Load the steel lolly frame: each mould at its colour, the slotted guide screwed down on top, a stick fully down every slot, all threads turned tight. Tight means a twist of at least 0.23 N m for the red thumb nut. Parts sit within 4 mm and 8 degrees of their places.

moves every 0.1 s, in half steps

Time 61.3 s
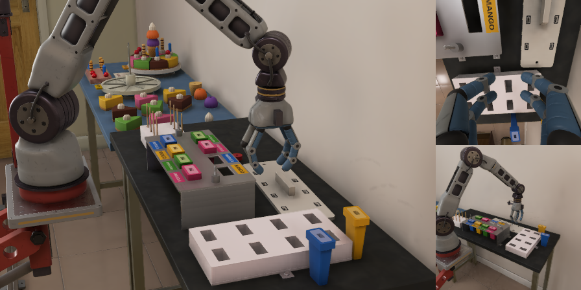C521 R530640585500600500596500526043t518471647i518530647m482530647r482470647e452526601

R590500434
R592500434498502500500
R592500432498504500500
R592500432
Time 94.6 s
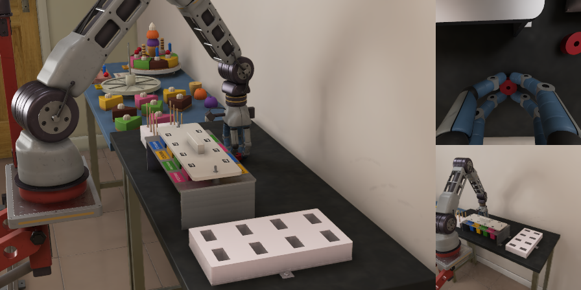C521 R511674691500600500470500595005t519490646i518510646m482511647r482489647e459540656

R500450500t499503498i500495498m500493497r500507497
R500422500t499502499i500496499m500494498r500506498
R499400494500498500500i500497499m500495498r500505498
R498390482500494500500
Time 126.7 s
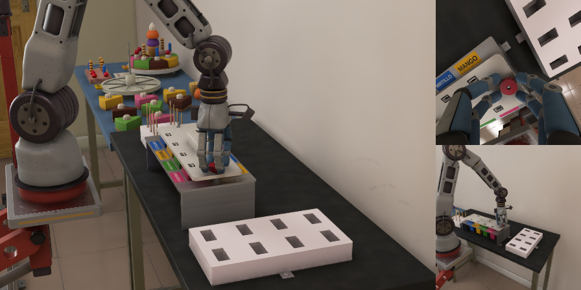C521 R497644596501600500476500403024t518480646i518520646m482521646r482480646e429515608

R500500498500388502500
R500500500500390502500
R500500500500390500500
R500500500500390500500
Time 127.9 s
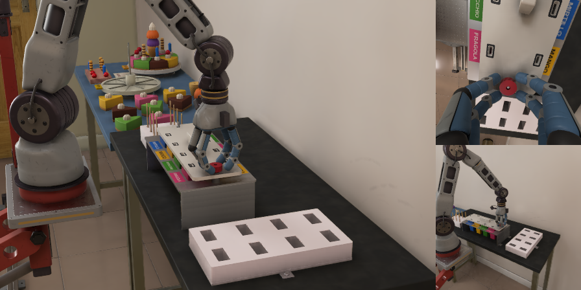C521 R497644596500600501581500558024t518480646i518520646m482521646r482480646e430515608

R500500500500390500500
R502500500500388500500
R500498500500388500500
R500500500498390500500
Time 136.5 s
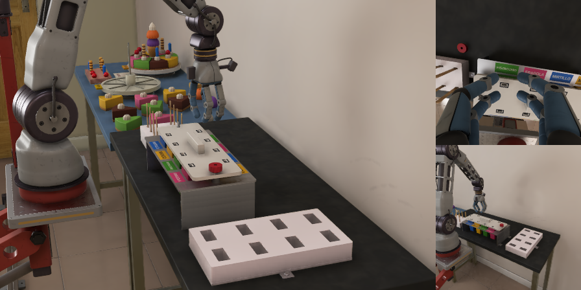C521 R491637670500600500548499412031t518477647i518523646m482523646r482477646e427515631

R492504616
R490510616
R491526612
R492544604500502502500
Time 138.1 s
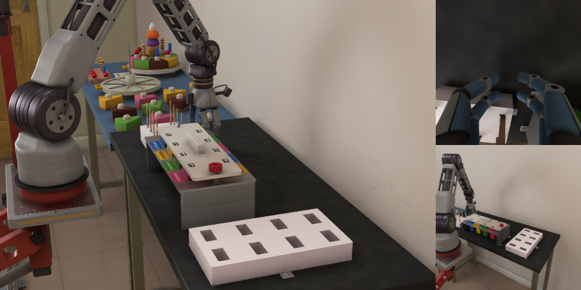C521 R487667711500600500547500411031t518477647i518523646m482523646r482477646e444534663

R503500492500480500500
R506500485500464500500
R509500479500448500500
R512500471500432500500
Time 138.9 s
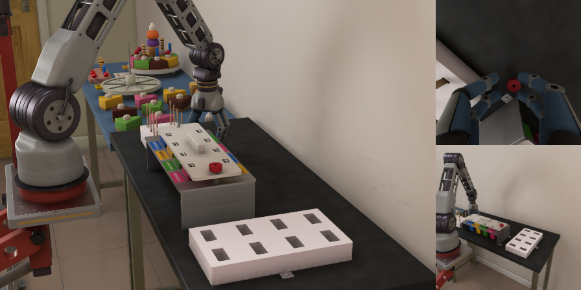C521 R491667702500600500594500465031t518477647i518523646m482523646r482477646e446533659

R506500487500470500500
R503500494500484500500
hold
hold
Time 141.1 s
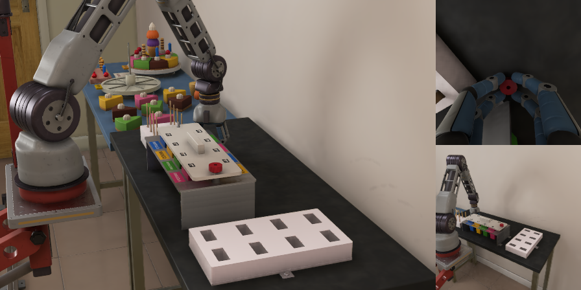C521 R492675698500600500598500479009t518488647i518513646m482512646r482487646e450536660

Rt500510496i500484494m500484494r500515494
Rt500510496
hold
Ri500489495r500512495
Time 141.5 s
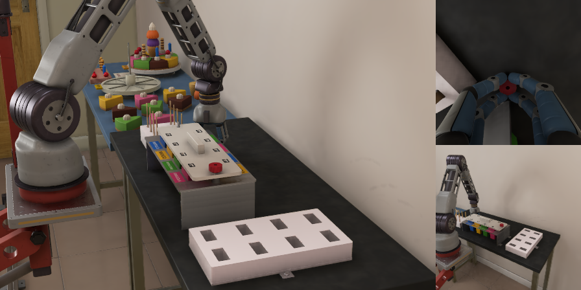C521 R492675698500600500598500479001t519491645i518508645m482507645r482491645e450536660

hold
Rt500507498i500490496m500490496r500511496
Rt500506498i500491496m500491496r500510496
R500498500
R500486500t499505498i500492497m500493497r500509497
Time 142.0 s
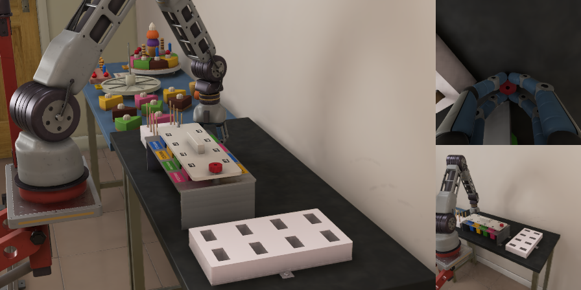C521 R492675698500600500598500479001t519491646i518508645m482507645r482491645e450536660

R500468500t499504499i500494498m500495498r500507498
R500440500t499503499i500496498m500496498r500505498
R500416500500496500500t499502499i500497499m500497499r500505498
R497398495500480500500i500498499m500498499r500503499
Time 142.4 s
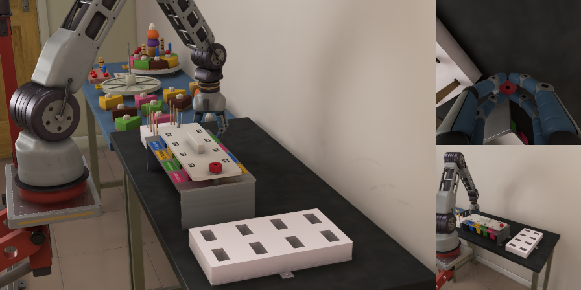C521 R492664698500600500598500480002t519491646i518509646m482508646r482491646e445531655

R493394493500462500500t500501500i500498500m500499500
R487402488500438500500i500499500m500499500r500502500
R484418484498420502500
R482440481498410502500t499500500m500499500r500501500
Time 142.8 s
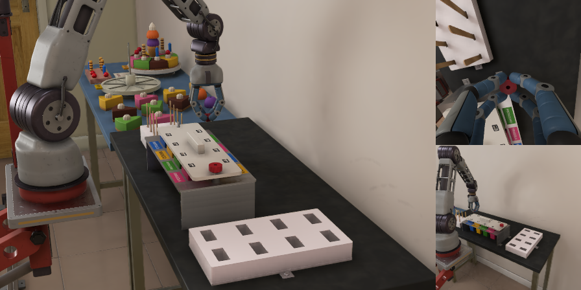C521 R490644696500600500598500519003t519490646i518510646m482509646r482490646e435522646

R484458484498410500500i500499500
R484472484500414500500
R484480484500418500500m500500499
R484486484500422502500
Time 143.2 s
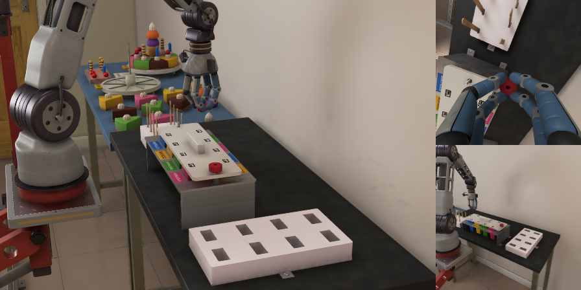C521 R487637692500600500569500572004t519490646i518510646m482510646r482490646e429518641

R486488486498422502500i500500499
R486492486498422500500r500500499
R484494486500422500500
R484496484500420500500
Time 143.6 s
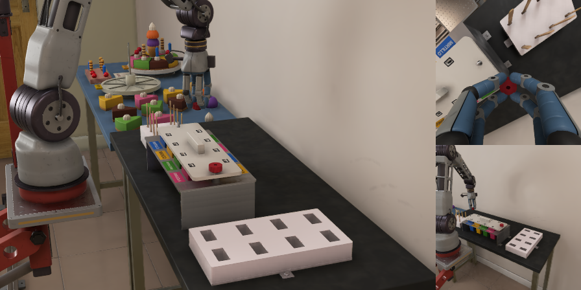C521 R483635689500600500521500598004t519490646i518510646m482510646r482490646e426517638

R484498484500416500500i500499500r500501500
R484498484498410500500t500501500i500498500m500498500r500502500
R484500484498408500500t500502499i500497499m500497499r500503499
R482502481500406500500r500503499
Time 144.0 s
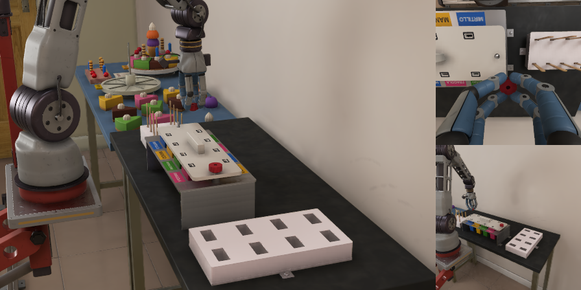C521 R480635686500600500461501592004t519490646i518510646m482509646r482490646e423515636

R482500481500406500500t499501500i500498500m500498500r500502500
R480502481498406502500i500499500m500499500r500501500
R482504483498406502500t499500500
R482504481500406500500
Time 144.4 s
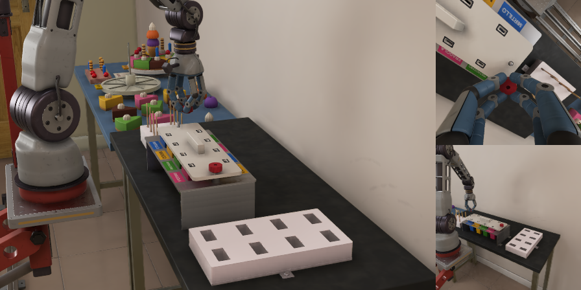C521 R476636682500600499412500548004t519490647i518510646m482509646r482490646e420514633

R482504481500406500500i500499500m500499500r500501500
R482506483500412500500m500500499
R486508486500420500500m500500499
R488508486500432500500m500500499
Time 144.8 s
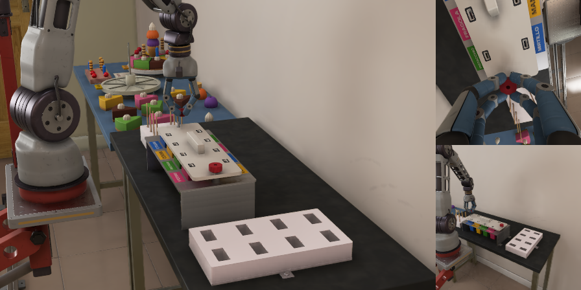C521 R473637679500600500401500488004t519490646i518510646m482510646r482490647e418513631

R489510488500444500500m500500501
R491512493500458500500
R495514495500470500500i500500499r500500499
R498510498500484500500
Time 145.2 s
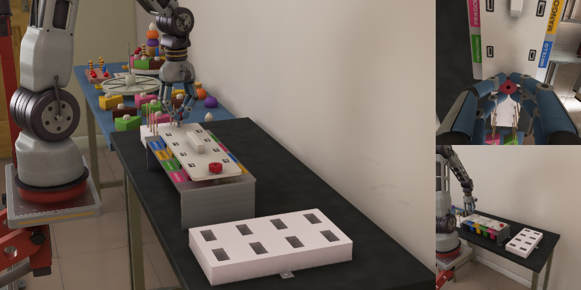C521 R471639677500600500409500457004t519490646i518510646m482510647r482490646e417513630

R500504498500494500500
hold
hold
hold
R500504500500506500500
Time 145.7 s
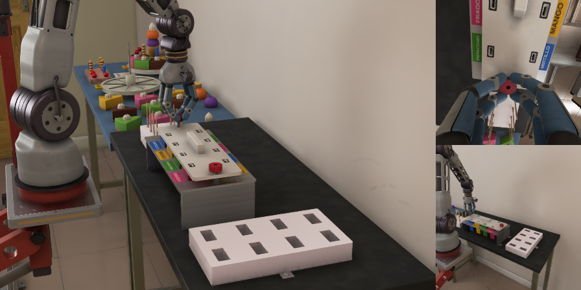C521 R471640677500600500411500455004t519490646i518510646m482510647r482490646e418513630

R498508500500514500500
R498510500500522500500
R500508500500528500500
R500510500500530500500
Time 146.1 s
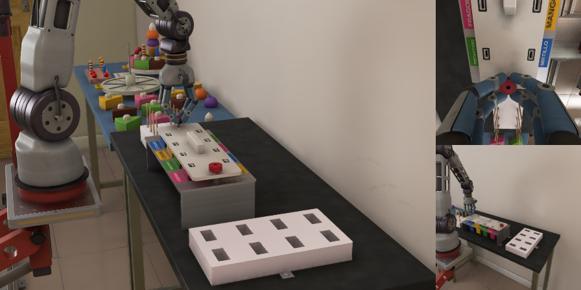C521 R471641677500600500405500468004t519490646i518510646m482510647r482490646e419514631

R500508500500530500500
R500510500500530500500
R500508500500528500500
R500506500500518500500
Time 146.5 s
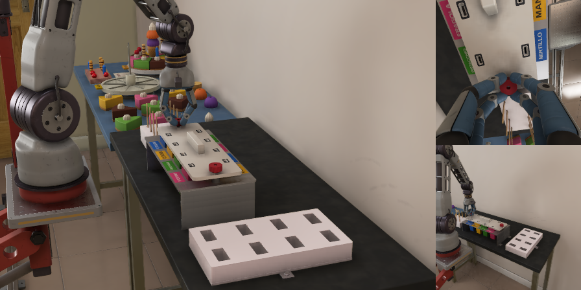C521 R471643677500600500401500488004t519490646i518510646m482510647r482490646e419514632

hold
hold
R500502500500544500500m500499499
R500504500500586500500
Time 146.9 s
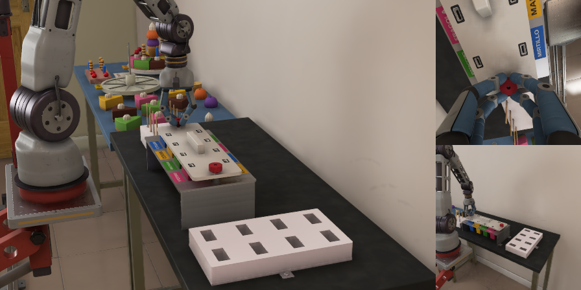C521 R471643677500600500400500501004t519490646i518510646m482510647r482490645e419514632

R500504500500608500500
R502502500500610500500i500498500m500498499r500501500
R502502500500612500500t500501500i500497500m500497499r500503500
R500502500500612500500m500496499
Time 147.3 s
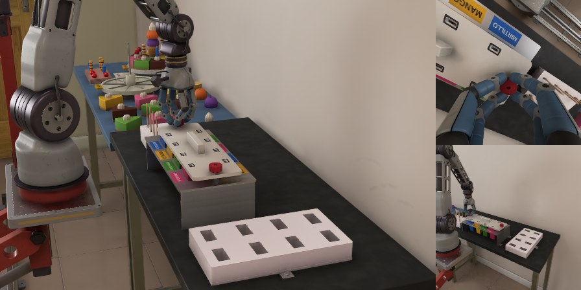C521 R471643677500600500429500570004t519491646i518510646m482510646r482491645e420514632

R500502500502612500500
R500502500502612500500m500497499r500501499
R500504500500612500500i500499500m500498500r500501500
R502504500500612500500m500499500
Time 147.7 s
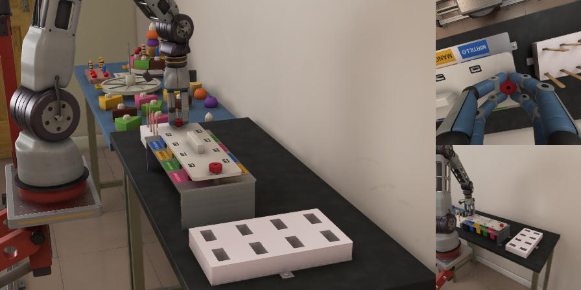C521 R471643677500600500499500600003t519490646i518510646m482510646r482491646e419514632

R500502500500610500500t499500500
R500502500500610500500r500501500
R500504500500612500500
R500504500502612500500
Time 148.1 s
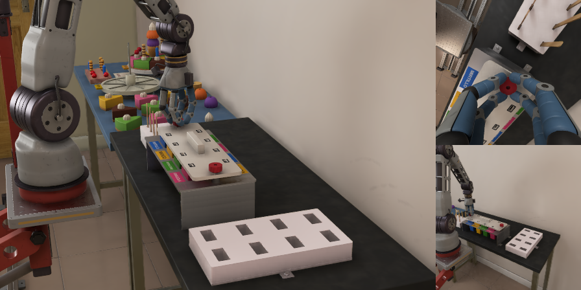C521 R471643677500600500570500572004t519490646i518509646m482510647r482490646e420514632

R500502500502612500500i500501500
R500502500500612500500r500500499
R500504500500612500500r500500499
R500502500500610500500m500500499r500500501
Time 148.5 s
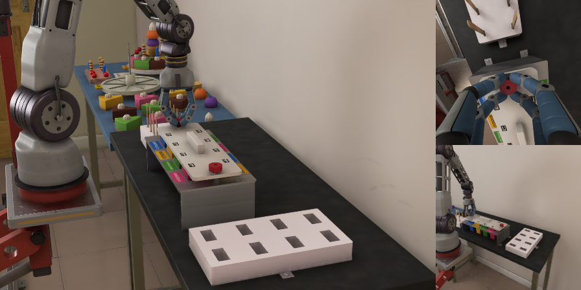C521 R471643677500600500600500502004t518490646i518510646m482510647r482490646e420514632

R500502500500610500500r500500501
R500502500500612500500
R500502500502612500500
R500502500502612500500m500499500
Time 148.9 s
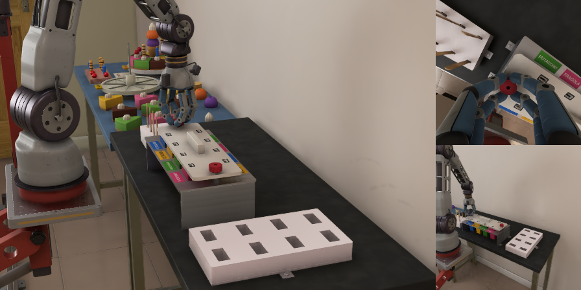C521 R471643677500600500572500431004t518490646i518510646m482511646r482490646e420514632

R502502500500610500500
R502502500500610500500
R500502500500612500500
R500502500500612500500t500499500
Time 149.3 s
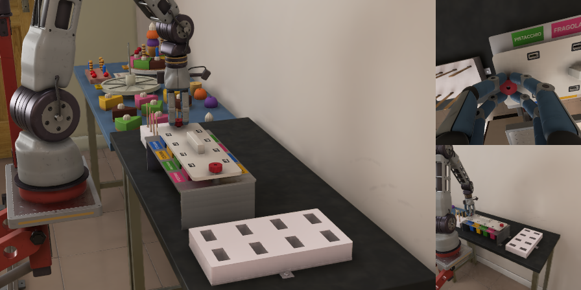C521 R471643677500600501502501400004t518490646i518510646m482511646r482490646e420514632

R500502500500610500500t500497500i500502500m500502500r500497500
R502502500500602500500t500493500i500507500m500506500r500493500
R502504500500562500500t500490500i500510500m500509500r500490500
R502504500500518500500i500510501m500510501r500490501
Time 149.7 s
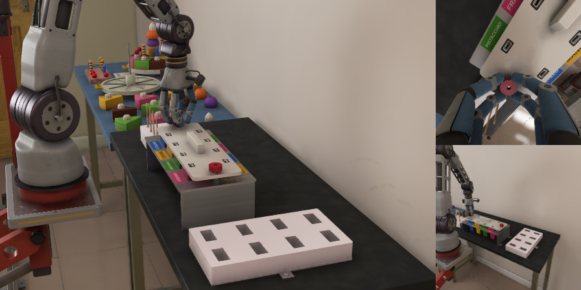C521 R471644677500600500441500419015t519484646i518515646m482514646r482486646e420514632

Ri500507501m500508501r500492501
Ri500503500m500503500r500497500
Rr500499500
Ri500499500
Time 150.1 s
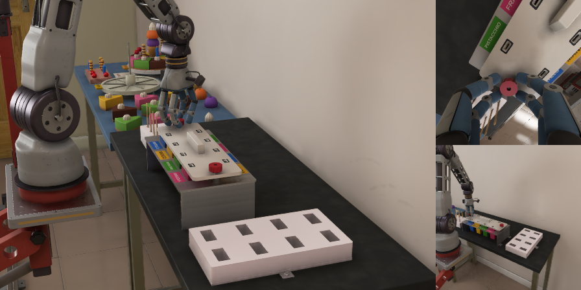C521 R471644677500600500442500419025t519480646i518521646m482521647r482479646e420514632

R500500500500492500500
R500500500500456500500
R500500500500416500500
R500500500498394500500
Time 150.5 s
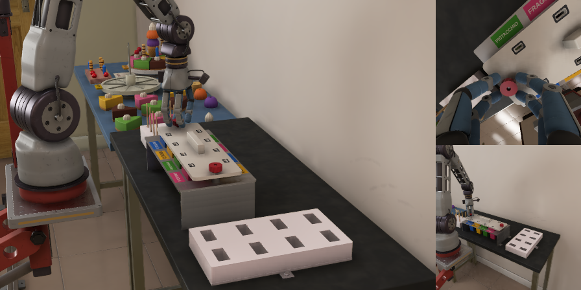C521 R471644677500600500477500403024t519480646i518520646m482521646r482479646e420514632

R500500500498390500500
R500500500500390500500
R500500500500390500500
R500500500500390500500
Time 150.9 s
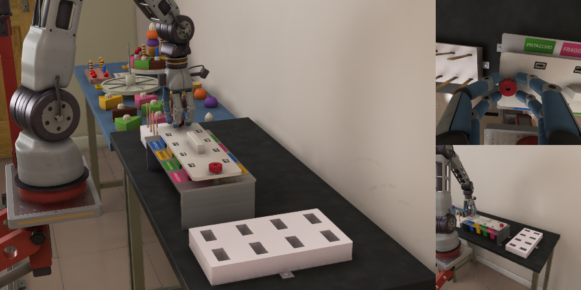C521 R471644677500600500552500414024t519480646i518520646m482521646r482479646e420514632

R500500500500388500500
R500500500500388500500
R500500500500390500500
R500500500500390500500
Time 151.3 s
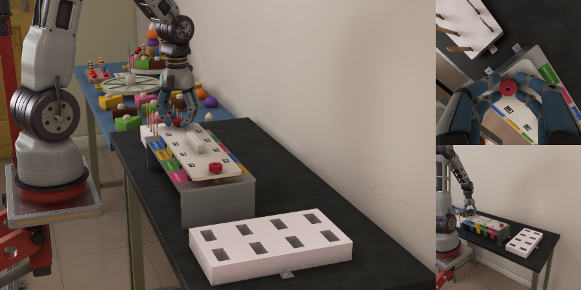C521 R471644677500600500597500476024t519480646i518520646m482521646r482479646e420514632

R500500500500390500500
R500500500498388500500
R500500500498388500500
R500500500500390500500
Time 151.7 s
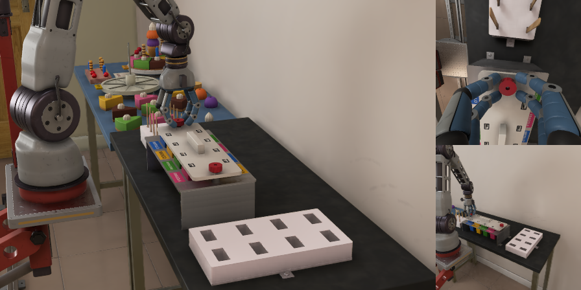C521 R471644677500600500586500551024t519480646i518520646m482521646r482479646e420514632

R500500500500390500500
R500500500500390500500
R500500500500390500500
R500500500498390500500
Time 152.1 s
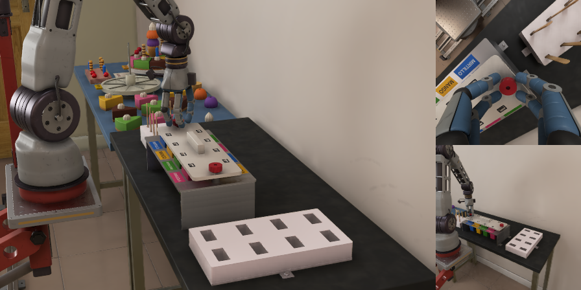C521 R471644677500600500535500594024t519480646i518520646m482521646r482479646e420514632

R500500500498388500500
R500500500500388500500
R500500500500390500500
R500500500500390500500
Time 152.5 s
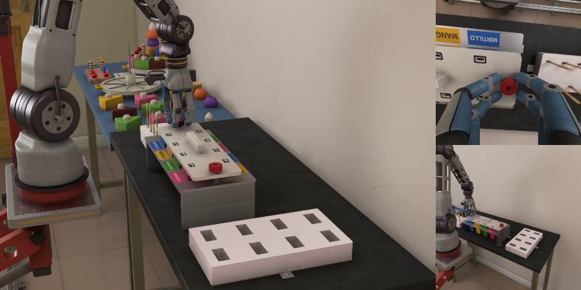C521 R471644677500600500450500587024t519480646i518520646m482521646r482479646e420514632

R500500500498390500500
R500500500498388500500
R500500500500388500500t500501500i500499500m500499500r500501500
R500500500500390500500t500504500i500495500m500495500r500505500
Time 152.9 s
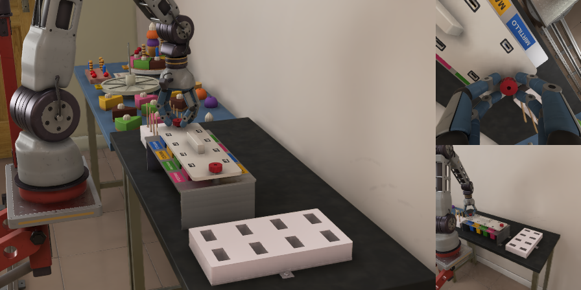C521 R471644677500600500404500526024t519480646i518520646m482520646r482480646e420514632

R500500500500390500500
R500500500500390500500t500504500i500495500m500495500r500505500
R500500500500396500500t500504500i500495500m500495500r500505500
R500500500500432500500t500504500m500495500r500505500
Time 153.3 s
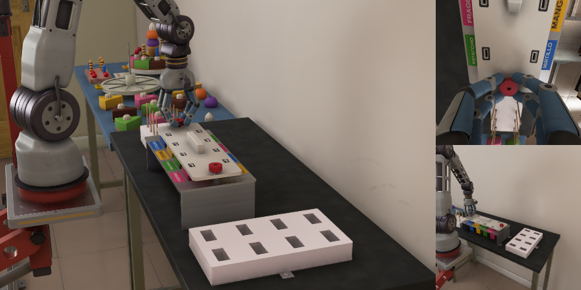C521 R471644677500600500411500455012t519485646i518514647m482514647r482486647e420514632

Rt500502500i500499500m500499500r500501500
R500500500500496500500t500502499i500495498m500495498r500504498
Rt500506497i500489495m500489495r500510495
R500500500500506500500t500503498i500492497m500492497r500507497
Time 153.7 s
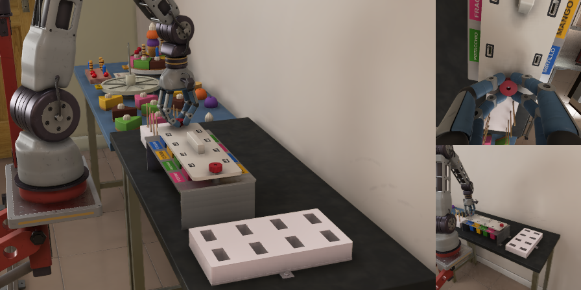C521 R471644677500600500413500451007t519488645i518511646m482512646r482490645e420514632

R502500500500544500500t500503499i500493497m500493497
R502498500500584500500t500504498i500492496m500491496r500507497
R502498500500608500500t500506498i500490496m500489496r500508497
R502498500500612500500t500507497i500488495m500487494r500510496
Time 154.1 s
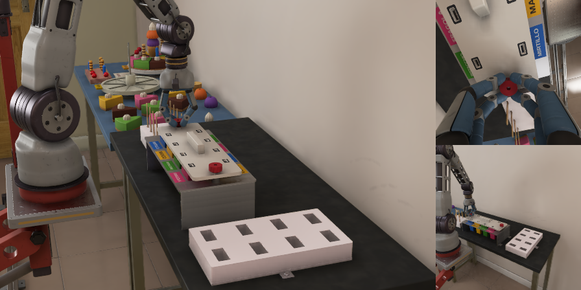C521 R471644677500600500400500506006t519489645i518510645m482511646r482491645e420514632

R502498500500612500500t500508496i500486494m500485493r500512495
R500498500500612500500t500509496i500485493m500484492r500513494
R500498500500614500500
R502498500500614500500i500485493r500513494
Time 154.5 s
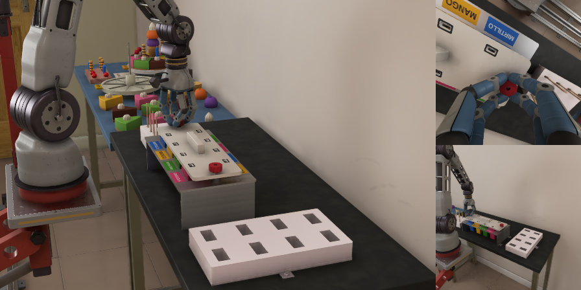C521 R471644677500600500434500575000t519492644i518508645m482508644r482492644e420514633

R502496500500612500500t499508497i500485493m500485494r500514494
R502496500500612500500
R502496500500612498500t499508497
R502498500500612498500
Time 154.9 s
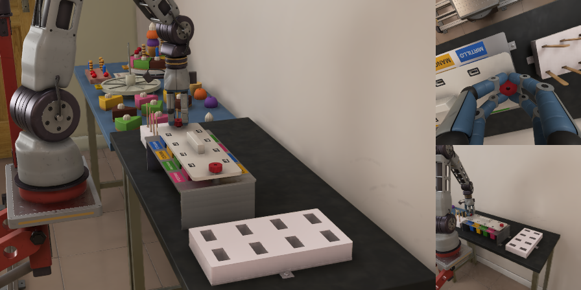C521 R471644677500600500507500600000t519492644i518508645m482507645r482492645e420514633

R502498500502612500500t499507497i500487494m500488494r500512494
R502498500502612500500t499505498i500489495m500490495r500510495
R500498500500612500500t499504498i500491496m500492496r500509496
R500498500500612500500t499503499i500492497m500493497r500508497
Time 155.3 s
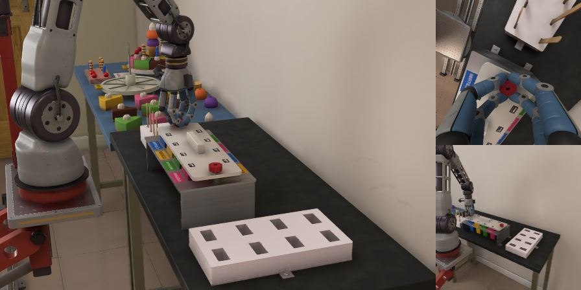C521 R471644677500600500569500573000t519491645i518508645m482507645r482492645e420514633

R500498500500612500500i500493497m500494497r500507497
R500498500502612500500
R500498500502612500500m500494498r500507497
R500498500500612500500t499503499i500494498m500494498r500506498
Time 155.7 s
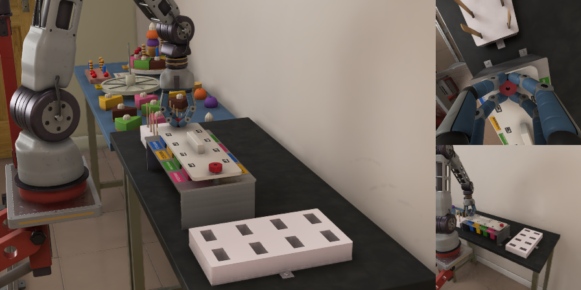C521 R471644677500600500600500493001t519491645i518508645m482508645r482492645e420514632

R500498500500612500500i500495498m500495498
R500498500500612500500m500495498r500505498
R500498500500612500500t500502499i500496498m500496498
R502498502500612500500t500501500i500497499m500497499r500503499
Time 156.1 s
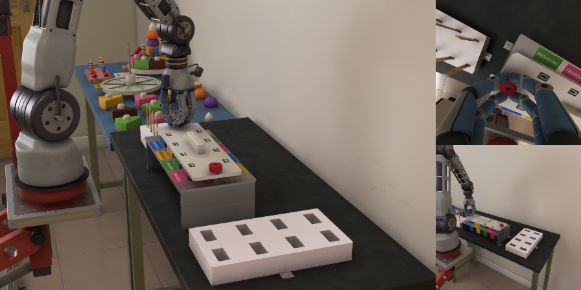C521 R471644676499600500565500424002t519491645i518508646m482508645r482492645e420514632

R502498502500612498500i500498499
R502498500500612498500m500498499r500502499
R502498500500612500500i500499499
R502498500502612500500t499500500m500499500r500501500
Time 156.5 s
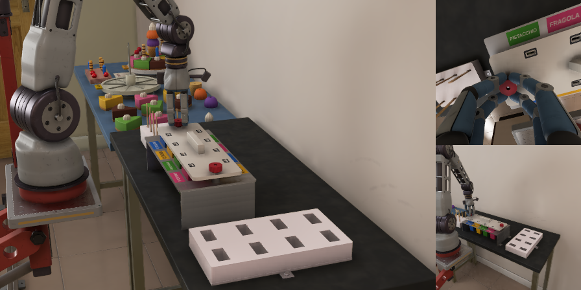C521 R471644677499600500493500400002t519491645i518509646m482509646r482491645e420514632

R502498502500612500500t499498500i500502499m500502500r500498500
R502498500500604500500t499493501i500507501m500507501r500493501
R502500500500562500500t499490501i500511501m500510501r500489501
R500498500500518498500t500490501i500511501m500510501r500489501
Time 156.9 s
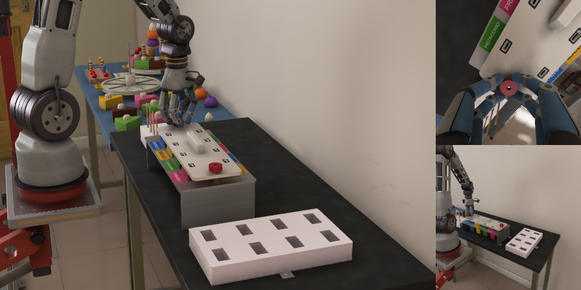C521 R471644677500600500440500420017t518483646i518516647m482516646r482484646e420514632

R500500500m500508500r500491500
R500500500500496500500t500498500i500503500m500504500r500496500
Rm500501500r500499500
Rm500499500
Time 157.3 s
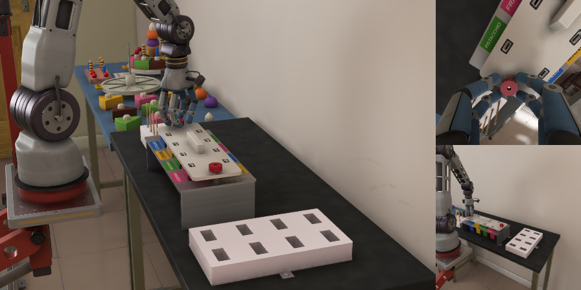C521 R471644677500600500442500419026t518479647i518521647m482521647r482479646e420514632

R498500500500492500500
R498500500500456500500
R500500500500416500500
R500500500498394500500
